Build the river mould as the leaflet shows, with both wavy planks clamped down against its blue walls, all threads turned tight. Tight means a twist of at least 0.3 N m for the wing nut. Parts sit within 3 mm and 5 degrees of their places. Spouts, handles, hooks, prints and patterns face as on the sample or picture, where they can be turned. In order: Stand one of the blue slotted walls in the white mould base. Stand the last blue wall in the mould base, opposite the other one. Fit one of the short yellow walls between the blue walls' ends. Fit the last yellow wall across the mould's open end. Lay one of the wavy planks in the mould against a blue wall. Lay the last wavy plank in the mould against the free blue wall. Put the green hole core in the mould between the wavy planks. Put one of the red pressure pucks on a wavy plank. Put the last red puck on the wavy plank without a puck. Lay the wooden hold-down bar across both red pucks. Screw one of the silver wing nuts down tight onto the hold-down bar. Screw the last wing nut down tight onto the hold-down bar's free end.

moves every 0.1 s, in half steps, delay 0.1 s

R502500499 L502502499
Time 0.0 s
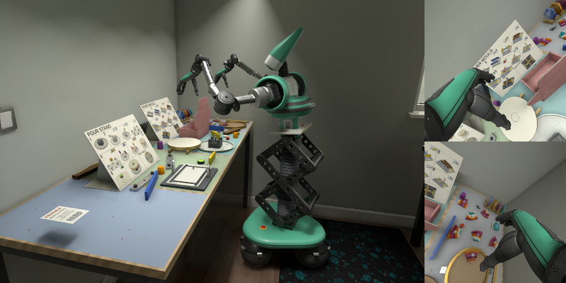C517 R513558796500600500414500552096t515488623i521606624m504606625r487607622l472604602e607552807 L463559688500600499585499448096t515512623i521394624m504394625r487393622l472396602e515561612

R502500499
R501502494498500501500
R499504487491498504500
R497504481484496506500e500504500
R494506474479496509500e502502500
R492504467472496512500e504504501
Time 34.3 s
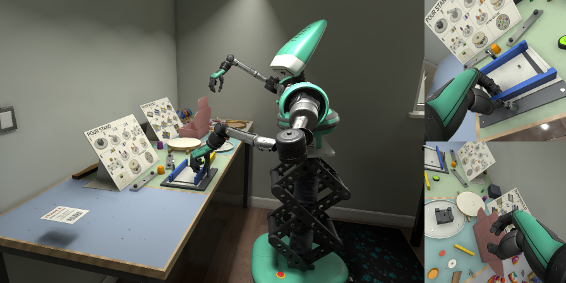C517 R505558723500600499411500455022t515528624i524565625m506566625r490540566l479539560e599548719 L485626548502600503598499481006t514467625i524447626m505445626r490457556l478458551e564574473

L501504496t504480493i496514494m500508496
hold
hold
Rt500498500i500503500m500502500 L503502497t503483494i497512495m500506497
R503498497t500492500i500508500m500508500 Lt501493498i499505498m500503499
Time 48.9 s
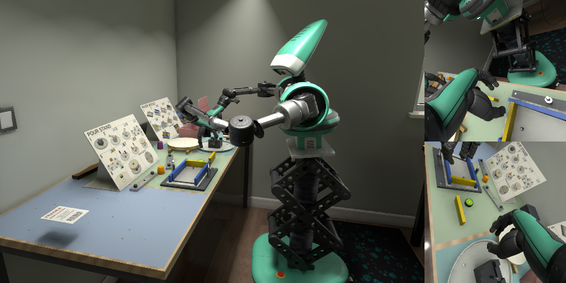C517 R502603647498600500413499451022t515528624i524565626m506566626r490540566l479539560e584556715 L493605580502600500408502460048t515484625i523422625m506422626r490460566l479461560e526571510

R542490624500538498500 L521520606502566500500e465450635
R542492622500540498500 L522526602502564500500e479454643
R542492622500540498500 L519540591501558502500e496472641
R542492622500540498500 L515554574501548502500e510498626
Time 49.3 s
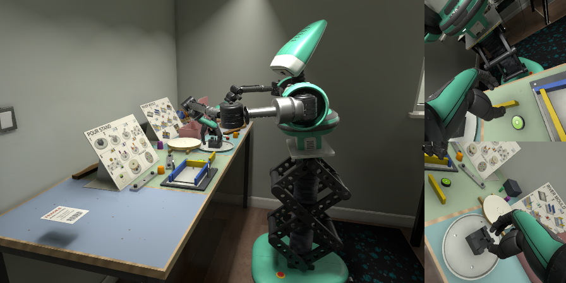C517 R510601673499600500402499478022t515528624i524565626m506566626r490540566l479539560e607554720 L497610602503600499400503506048t515484625i523422625m506422626r490460566l479461560e519561535

R542490624500540498500 L510558542502528500500
R540490621502540499500 L507550512502510500500
R541490619502538499500 L503530497
R541492619500538500500
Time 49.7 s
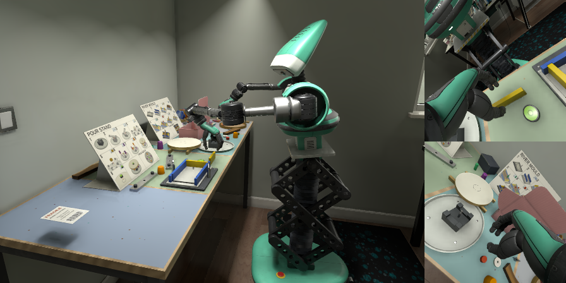C517 R518599699500600500400500507022t515528624i524565626m506566626r490540566l479539560e625552718 L498620610502600500403502523048t515484625i523422625m506422626r490460566l479461560e520562551

R542492622500540500500
R542492624500540500500e525502492
R542492624500540498500e516508496 L505500497
R542490622500540500500
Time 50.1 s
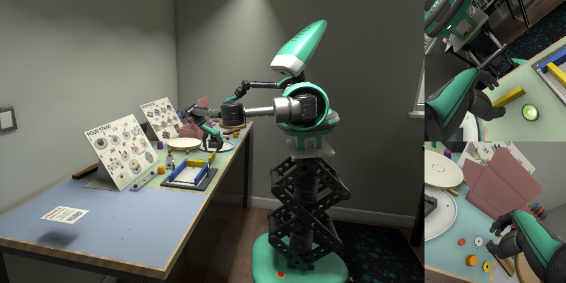C517 R526598725500600499406500534022t515528624i524565626m506566626r490540566l479539560e636551715 L498621610502600500403502523048t515484625i523422625m506422626r490460566l479461560e520563551

R541490617500538500500
R537492608502536500500
R528494585502528500500
R521496559502520500500
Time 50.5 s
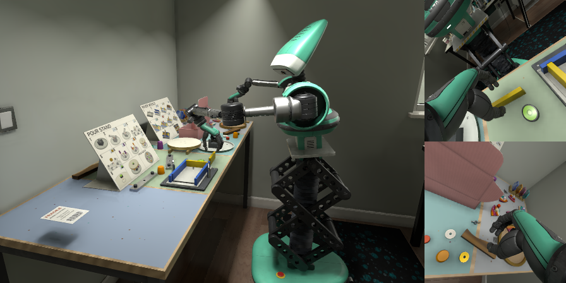C517 R534595750500600499419500558022t515528624i524565626m506566626r490540566l479539560e639551714 L498621610502600500403502523048t515484625i523422625m506422626r490460566l479461560e520562551

R512498528500510498500
hold
hold
R501500496502500500500
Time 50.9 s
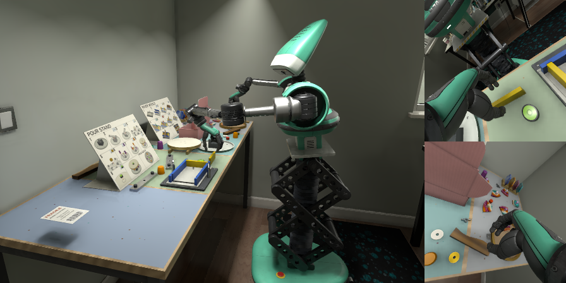C517 R536595755501600499422501563022t515528624i524565626m506566626r490540566l479539560e638551714 L498621610502600500403502523048t515484625i523422625m506422626r490460566l479461560e520562551

hold
R503500497
L503498497
hold
hold
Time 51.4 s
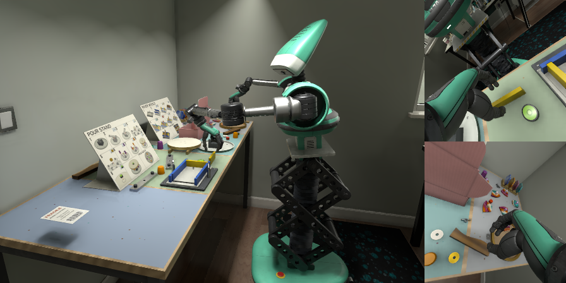C517 R536595755501600499423501563022t515528624i524565626m506566626r490540566l479539560e639551714 L498621610502600500403502523048t515484625i523422625m506422626r490460566l479461560e520562551

hold
L507520496500500502500t500493500i500505500m500506500
L510540494501500504500
L508550494501500504500t500493500i500505500m500506500
